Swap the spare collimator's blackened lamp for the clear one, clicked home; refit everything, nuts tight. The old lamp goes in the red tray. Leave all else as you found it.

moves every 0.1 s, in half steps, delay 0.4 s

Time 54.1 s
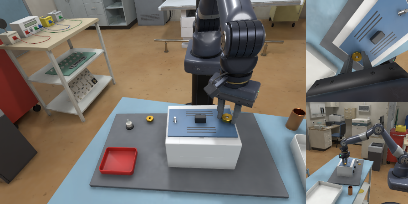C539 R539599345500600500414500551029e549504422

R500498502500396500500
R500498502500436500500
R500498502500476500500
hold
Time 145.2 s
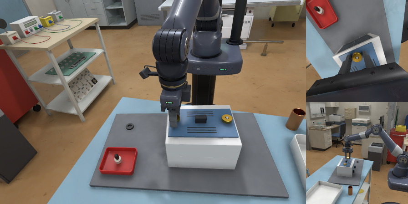C539 R502600350500600500516500599037e531508422

R500498502500388500500
R500498502500386500500
R500498502498390500500
R500498502498390500500
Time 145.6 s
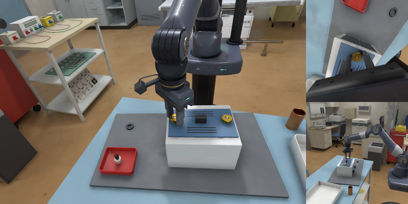C539 R502600350500600500438500579037e531508422

R500498502500390500500
R500498502500388500500
R500498502500390500500
R500498504500390500500
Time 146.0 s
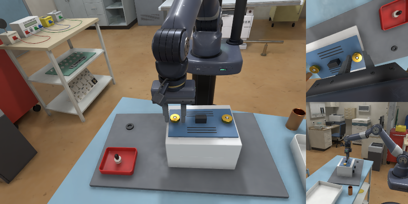C539 R502600350500600500400500506037e531508422

R500498502500388500500
R500496502500390500500
R500498502500390498500
R500498502500390498500
